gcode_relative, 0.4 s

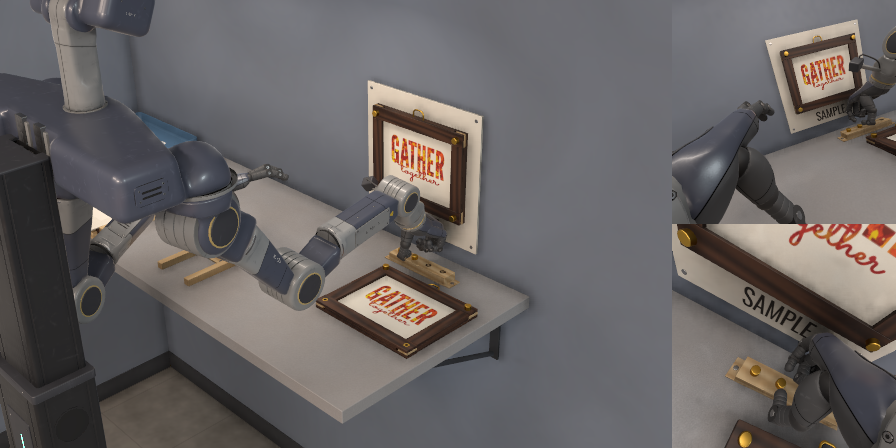R 700 -81 949, 0 21 -98, 100 0 0, 15, tips 17 26 106, 17 68 108, 6 44 74, -10 40 66, -22 40 59. L 508 181 1033, 52 -48 -70, -80 0 -59, 96, tips 15 36 106, 21 -129 107, 4 -130 108, -12 -131 104, -31 -125 83. Base. Camera -626 -1316 1964, 59 66 -46, 74 -68 -3

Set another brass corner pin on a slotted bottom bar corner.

T1 G91 G1 X-0.2 Y0.1 Z-11.3 A0.0 B0.0 C0.2 S14.5
